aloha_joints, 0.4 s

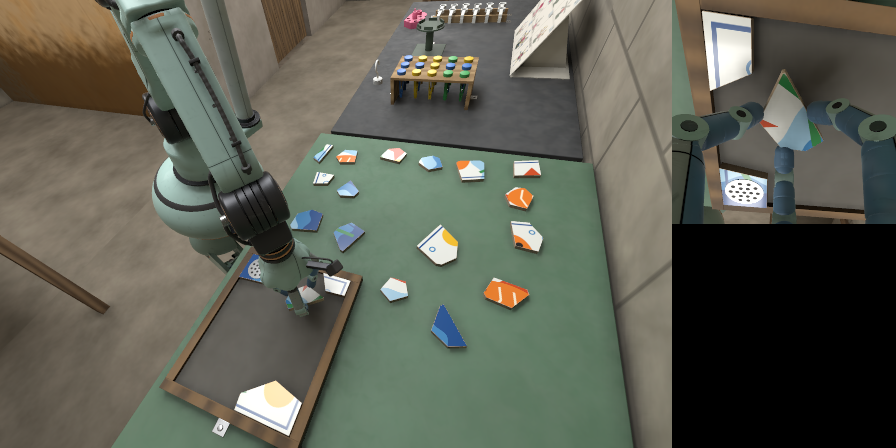R joints 20 22 112 7 37 73, 406 -152 53, 1 1 -100, -16 -99 -1, 40, tips 0 -27 147, 25 15 147, -24 14 146. Torso joints 231. Base. Camera 696 -305 596, -46 46 -76, 80 58 -14
[0.353, 0.379, 1.951, 0.122, 0.651, 1.283, 0.28, 0.000, -0.027, 0.147, 0.025, 0.015, 0.147, -0.024, 0.014, 0.146, 0.231, 0.000, 0.000, 0.000]

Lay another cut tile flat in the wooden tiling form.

[0.584, 0.466, 1.834, 0.149, 0.701, 1.503, 0.18, 0.000, -0.017, 0.143, 0.014, 0.007, 0.142, -0.014, 0.008, 0.142, 0.231, 0.000, 0.000, 0.000]
